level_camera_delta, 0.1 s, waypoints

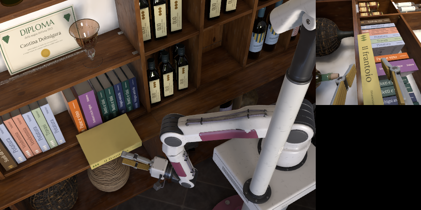R -207 1378 808, -95 -11 28, 7 -99 -14, 68. Camera 1396, -4 78 62, 100 5 0

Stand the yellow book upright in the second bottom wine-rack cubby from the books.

R478496517499500500500
